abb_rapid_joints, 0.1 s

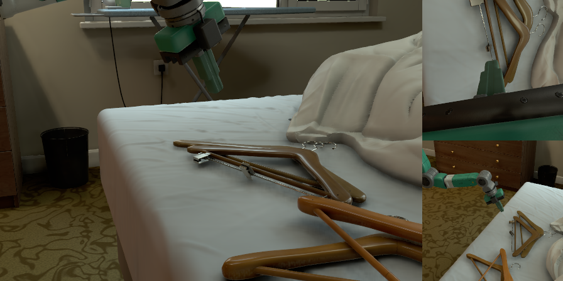R joints -29 12 19 92 2 -77 76, 535 140 178, 42 18 -89, 82 35 45, 0. Torso joints 205. Camera 274 -601 309, 31 91 -28, 94 -33 -1
MoveAbsJ [-29.2,12.4,19.4,91.5,2.1,-77.0,75.9], vmax, fine, tool0;
g_MoveTo 0.0;
Set_torso [205.2];

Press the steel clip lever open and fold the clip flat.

MoveAbsJ [-29.1,12.4,19.5,91.3,2.2,-76.8,76.0], vmax, fine, tool0;
